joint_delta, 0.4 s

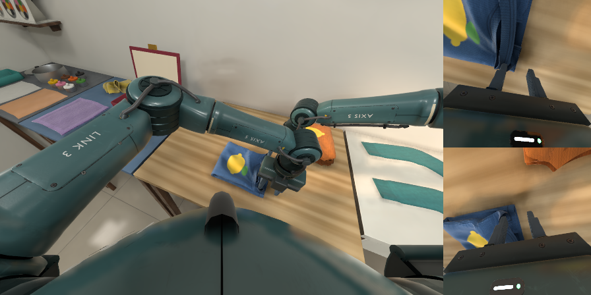R joints 102 46 -121 106 -87 60 81, 448 -206 844, 4 9 -100, -41 -91 -9, 42. L joints 91 -18 -106 82 -88 79 -104, 322 -153 846, 3 9 -100, -39 -91 -10, 42. Torso joints 364. Base. Head 0 49. Camera 107 0 1289, 66 0 -75, 0 -100 0

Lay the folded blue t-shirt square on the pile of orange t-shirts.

R517482485494502566489500 L483519523517494452520500 B500500500
